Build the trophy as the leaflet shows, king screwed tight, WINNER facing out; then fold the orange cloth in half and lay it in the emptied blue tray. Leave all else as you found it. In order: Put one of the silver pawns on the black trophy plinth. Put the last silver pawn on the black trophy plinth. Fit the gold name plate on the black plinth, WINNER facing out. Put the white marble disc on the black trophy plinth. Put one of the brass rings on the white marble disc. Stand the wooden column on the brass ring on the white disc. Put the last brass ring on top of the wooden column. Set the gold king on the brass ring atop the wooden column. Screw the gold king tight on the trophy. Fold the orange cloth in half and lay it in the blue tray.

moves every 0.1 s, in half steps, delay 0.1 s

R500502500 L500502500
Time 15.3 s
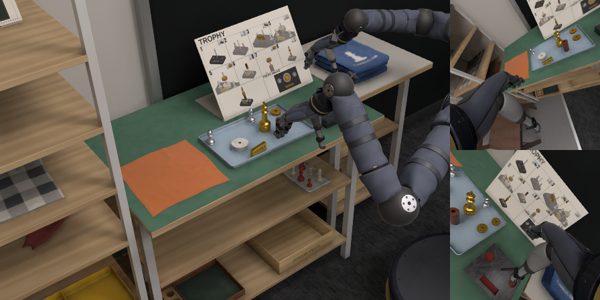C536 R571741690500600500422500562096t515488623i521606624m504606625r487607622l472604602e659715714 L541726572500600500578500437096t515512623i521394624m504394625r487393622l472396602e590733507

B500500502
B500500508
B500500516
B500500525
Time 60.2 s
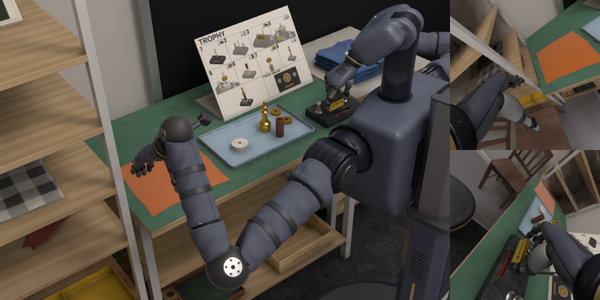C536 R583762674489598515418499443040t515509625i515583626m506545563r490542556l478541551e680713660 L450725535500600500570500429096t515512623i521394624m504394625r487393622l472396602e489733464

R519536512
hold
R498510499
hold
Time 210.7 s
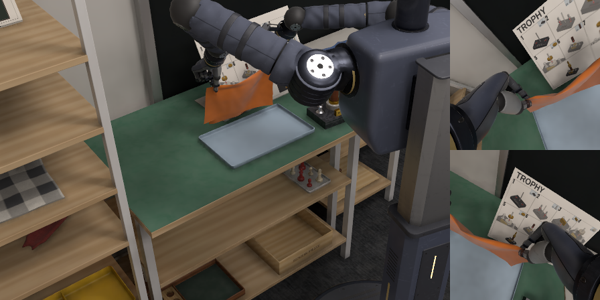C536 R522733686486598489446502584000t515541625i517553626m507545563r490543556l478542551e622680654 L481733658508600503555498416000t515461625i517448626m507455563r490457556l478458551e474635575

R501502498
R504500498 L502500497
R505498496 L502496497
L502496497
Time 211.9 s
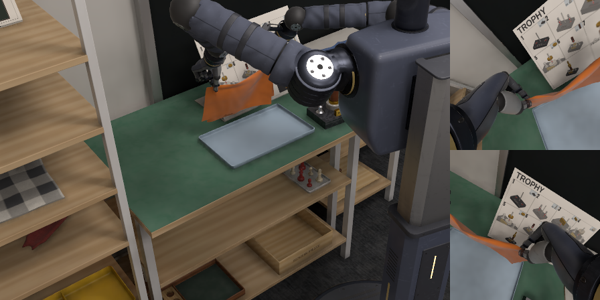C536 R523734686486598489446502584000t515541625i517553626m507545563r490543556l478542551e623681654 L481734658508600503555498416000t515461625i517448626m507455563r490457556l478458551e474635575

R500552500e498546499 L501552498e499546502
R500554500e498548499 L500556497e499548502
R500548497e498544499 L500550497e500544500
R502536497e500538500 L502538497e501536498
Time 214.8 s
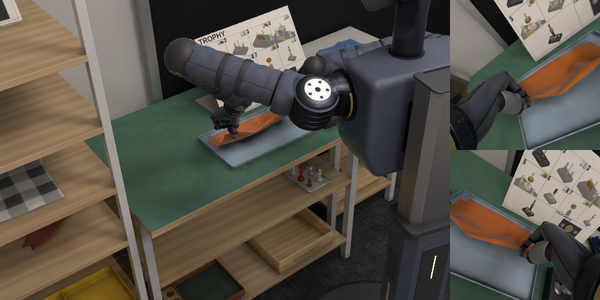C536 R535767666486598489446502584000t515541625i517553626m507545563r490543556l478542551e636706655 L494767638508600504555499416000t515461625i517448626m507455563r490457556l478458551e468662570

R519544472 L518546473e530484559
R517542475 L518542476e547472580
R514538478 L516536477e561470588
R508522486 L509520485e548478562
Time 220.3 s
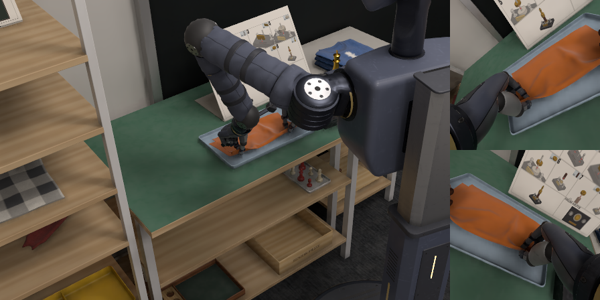C536 R540778659486598489446502584000t515536624i516557625m507545569r490541561l479540556e639713653 L498778632508600504555499416000t515464623i516443625m507457569r490459561l479460554e480659589

Rt500488500i499514499r500499503l500499503 Lt500511501i499484500m500499503r500500502
Rt500497501i499506500l500500502 Li500492499
Ri500499501r500500501 Lt500499500m500500503r500500502
Ri500497501 Lr500500502
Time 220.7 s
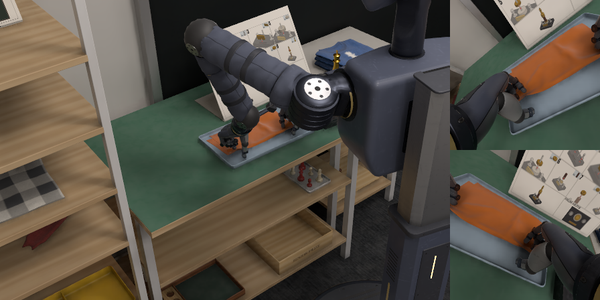C536 R540778659486598489446502584024t515520624i515575625m507543574r490540566l478539559e639713653 L498778632508600504555499416025t515480625i515424625m507456573r490459564l479461559e480659589

Rt500501500 Li499500500
R500488497 L501488498i500502501
R501470496i500498500 L502468497i500503501r500501501e491474473
R501448498i500499500 L501448496i500504501e481462450
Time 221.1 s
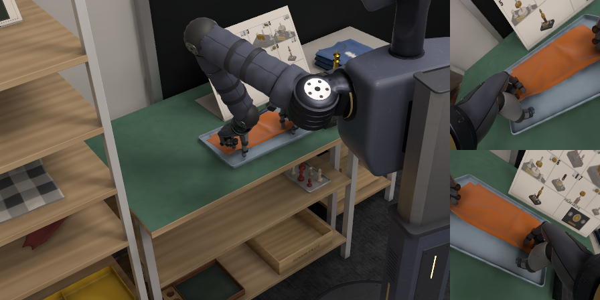C536 R540776659486598489446502584021t515522625i515573626m507543574r490540566l478539560e639713653 L498776632508600504555499416024t515479624i515424625m507456574r490459565l479461559e480658589

R498432499 L500432497e482454441
R496418502 L498420503i500502500e486448436
R495414506 L495414506e490448431
R494412508 L494414508e492452428
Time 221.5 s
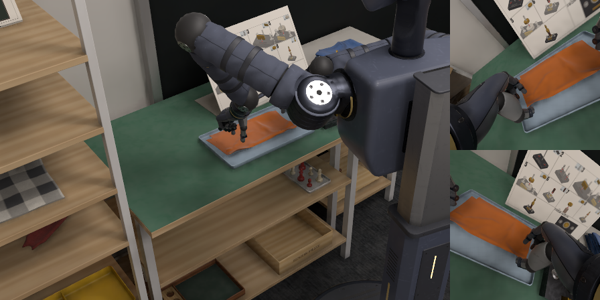C536 R539760660486598489446502584021t515522625i515572626m507543574r490540566l478539560e640705656 L497760632508600504555499416022t515479624i515427626m507456574r490460566l479461559e476649577

R494412508 L494414508e495460428
R494422508 L495422509e498468438
R495436506 L497436508e501476456
R498460503 L498460503500500500500e502484471
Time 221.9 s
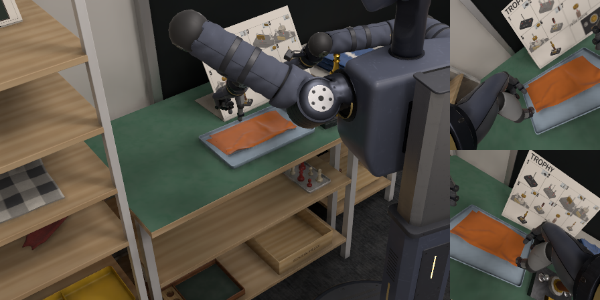C536 R538743662486598489446502584021t515522625i515572626m507543574r490540566l478539560e639695658 L496742634508600504555499416022t515479624i515427626m507456574r490460566l479461559e474641562

R499484502 L499484502
hold
hold
hold
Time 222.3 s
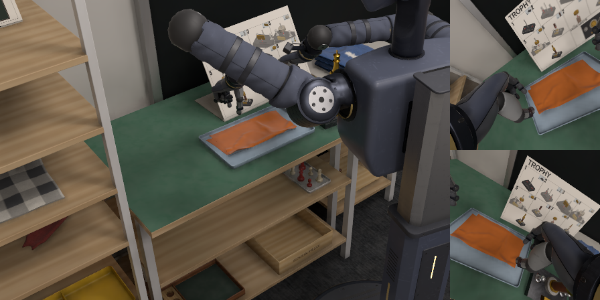C536 R538739662486598489446502584021t515522625i515572626m507543574r490540566l478539560e639692659 L496739635508600504555499416022t515479624i515427626m507456574r490460566l479461559e474639558

hold
hold
hold
hold
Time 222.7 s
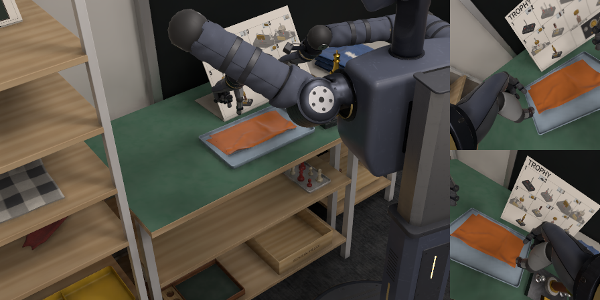C536 R538739662486598489446502584021t515522625i515572626m507543574r490540566l478539560e639692659 L496739635508600504555499416022t515479624i515427626m507456574r490460566l479461559e474639558

hold
hold
hold
hold
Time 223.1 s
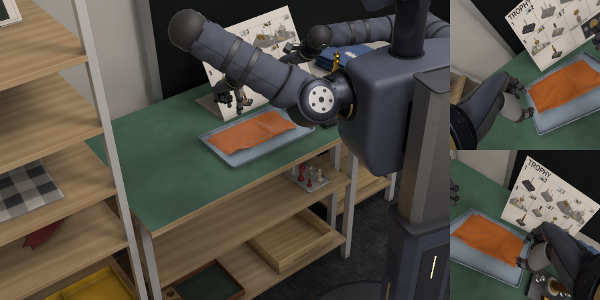C536 R538739662486598489446502584021t515522625i515572626m507543574r490540566l478539560e639692659 L496739635508600504555499416022t515479624i515427626m507456574r490460566l479461559e474639558

done
